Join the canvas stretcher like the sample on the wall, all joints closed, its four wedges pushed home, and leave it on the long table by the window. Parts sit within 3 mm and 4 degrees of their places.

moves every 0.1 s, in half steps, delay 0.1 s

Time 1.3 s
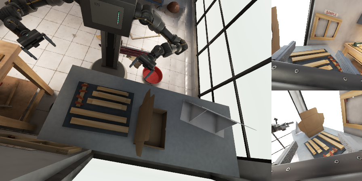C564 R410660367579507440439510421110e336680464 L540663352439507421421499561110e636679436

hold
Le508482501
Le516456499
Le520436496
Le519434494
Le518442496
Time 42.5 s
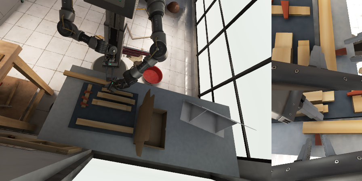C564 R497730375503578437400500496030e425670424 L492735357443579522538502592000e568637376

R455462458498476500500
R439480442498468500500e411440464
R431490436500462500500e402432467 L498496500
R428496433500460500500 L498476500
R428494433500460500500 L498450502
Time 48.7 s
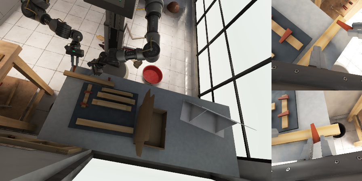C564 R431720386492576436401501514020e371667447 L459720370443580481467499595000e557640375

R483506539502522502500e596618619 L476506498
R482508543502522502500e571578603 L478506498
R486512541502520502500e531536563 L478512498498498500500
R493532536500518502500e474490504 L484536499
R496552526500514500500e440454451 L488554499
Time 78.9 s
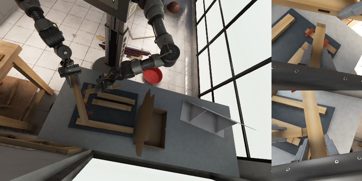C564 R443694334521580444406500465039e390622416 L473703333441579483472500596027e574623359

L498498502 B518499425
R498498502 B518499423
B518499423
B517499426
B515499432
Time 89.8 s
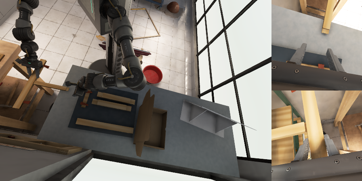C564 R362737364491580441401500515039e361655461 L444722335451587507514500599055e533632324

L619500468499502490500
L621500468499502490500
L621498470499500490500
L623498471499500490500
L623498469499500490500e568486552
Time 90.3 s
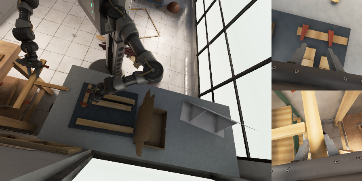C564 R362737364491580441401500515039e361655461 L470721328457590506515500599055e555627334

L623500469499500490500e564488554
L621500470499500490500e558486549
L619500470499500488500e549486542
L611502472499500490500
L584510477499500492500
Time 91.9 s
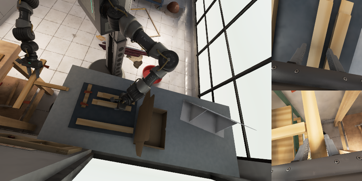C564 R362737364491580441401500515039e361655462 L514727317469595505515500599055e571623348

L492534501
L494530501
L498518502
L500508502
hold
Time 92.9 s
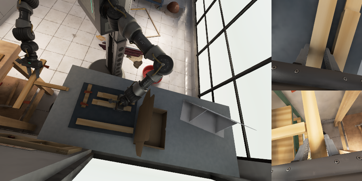C564 R362737364491580441401500515039e361655462 L512735317470595505515500599040e567625343

L500500500500500500490
L500500502500500500490
hold
hold
L500500500
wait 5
L500476500
L498450502e526494522
L489434511
L476436524
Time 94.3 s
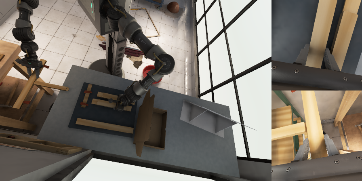C564 R362737363491580441401500515039e361655461 L512731317470595505515500599039e569624345

L452456546
L428478564
L413494579
L411498581
L410498583
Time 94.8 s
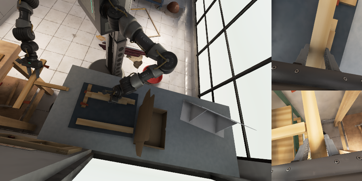C564 R362737364491580441401500515039e361655462 L502722327470595505515500599039e569623346

L411496581
L413496581
L411498581
L410504583
L410512583e373536437
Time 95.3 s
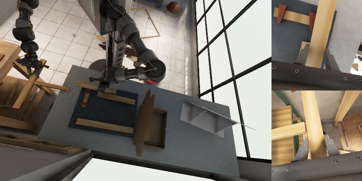C564 R362737364491580441401500515039e361655461 L478722348470595505515500599039e554628333

L413520581e352538445
L411526579e335542454
L409522580e324542465
L409514578e317536482
L411504581e307524499
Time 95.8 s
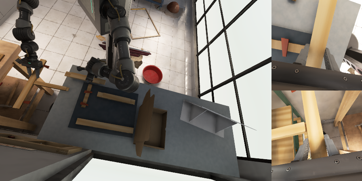C564 R362737364491580441401500515039e361655461 L456727367470595505515500599039e517638320

L414496583e300510517
L414482583e298490535
L417474581e307476551
L430480568e347476553
L447494552e396488545
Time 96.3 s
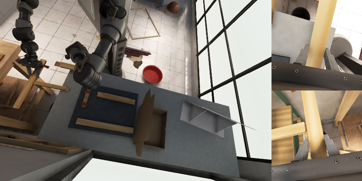C564 R362737364491580441401500515039e361655461 L435725386470595505515500599039e470639325

L470512527e454512526
L481526510e489526511
L474538504e499534506
L457542506
L453540508
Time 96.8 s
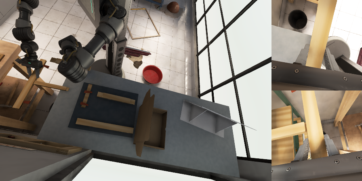C564 R362737364491580441401500515039e361655462 L426729393470595505515500599039e456641332

L457534508
L471530506
R502498500 L486526503
L496516500
hold
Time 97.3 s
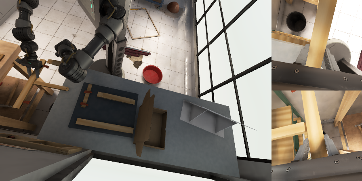C564 R362737364491580441401500515039e361655462 L417737395470595505515500599039e454648335

hold
hold
L496504502
L494502501
L490502503
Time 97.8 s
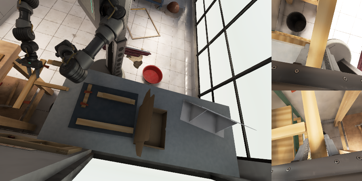C564 R362737364491580441401500515039e361655462 L417738395470595505515500599039e455649335

L490500503
L488500503
L486500503
L486500503
L484500503
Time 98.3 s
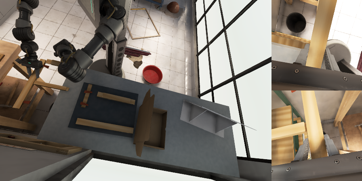C564 R362737364491580441401499514039e361655462 L415738395470595505515500599039e453649336

hold
hold
hold
L498500500
L500500500
L502500500
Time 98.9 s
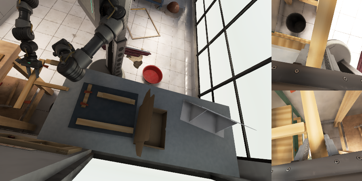C564 R361737364491580441401499513039e361655462 L413738396470595505515500599039e452648337

L502500498
L502500498
hold
R504498500 L500500500
R504496500
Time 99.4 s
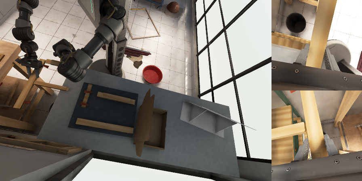C564 R362737364491580441401499514039e361655462 L414738395470595505515500599039e453649336

hold
hold
R502496500 L498500500500500500500
hold
hold
R502496500
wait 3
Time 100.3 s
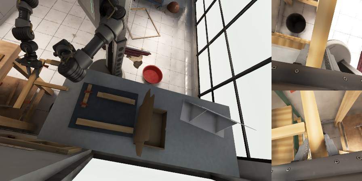C564 R362737364491580441401499513039e361655462 L414738395470595505515500599039e453649336

L502500500
L506500501
hold
R502500500
hold
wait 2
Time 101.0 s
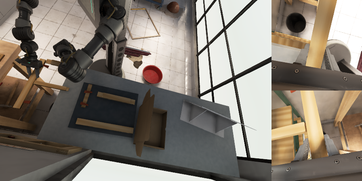C564 R362737364491580441401500514039e361655462 L415738395470595505515500599039e453649336

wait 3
R500500500
L498500500
L496500502
L494500501
L494500501
L494500501
hold
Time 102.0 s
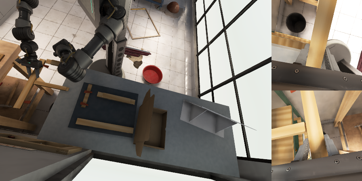C564 R362737364491580441401499514039e361655462 L414738395470595505515500599039e453649336

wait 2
L502500500
R502500500 L506500499
hold
R502502500
L500500502
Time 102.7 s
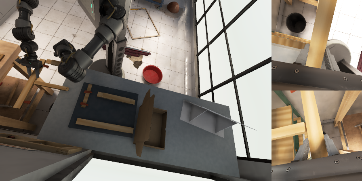C564 R362737364491580441401500514039e361655462 L414738395470595505515500599039e453649336

L496500502
L494500501
R500498500 L492500501
hold
hold
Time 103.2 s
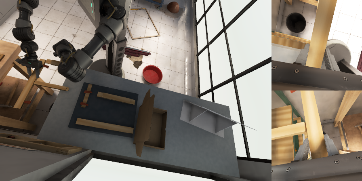C564 R362737364491580441401499514039e361655462 L414738395470595505515500599039e453649336

hold
R502496500 L502500500
L506500501
R502494500
R502494500
L500500500
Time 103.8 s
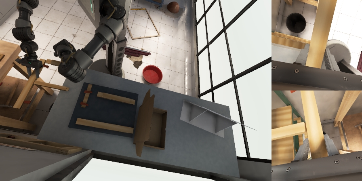C564 R362737364491580441401500514039e361655462 L415738395470595505515500599039e453649336

L496500500
R500498500 L494500501
L492500501
hold
hold
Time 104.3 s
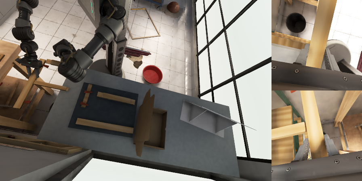C564 R362737364491580441401499513039e361655462 L414738395470595505515500599039e453649336

hold
R502500500 L502500500
R502502500 L506500499
R502504500
hold
L500500502
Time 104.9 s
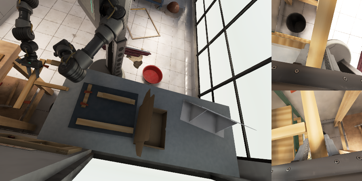C564 R362737364491580441401500514039e361655462 L414738395470595505515500599039e453649336

R500500500 L496500502
L494500501
L492500501
hold
hold
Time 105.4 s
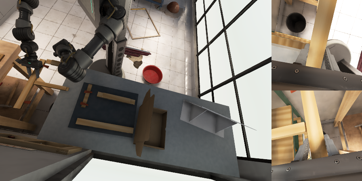C564 R362737364491580441401499514039e361655462 L414738395470595505515500599039e453649336

hold
L504500500
L512498499
L512492499
R502498500 L508484499
R502496502 L500478500
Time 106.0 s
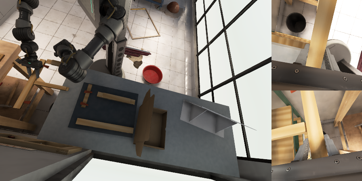C564 R362737364491580441401500515039e361656461 L415737395470595505515500599039e454649336

R500496502 L496478502
L490484503
L486492503e485486507
R500498500 L484498503
L486500503
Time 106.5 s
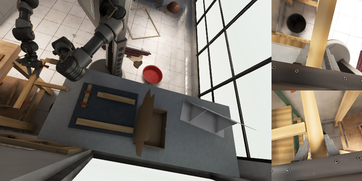C564 R362737364491580441401500515039e361655462 L414734395470595505515500599039e452645336

hold
hold
hold
L500500500
L500502500
hold
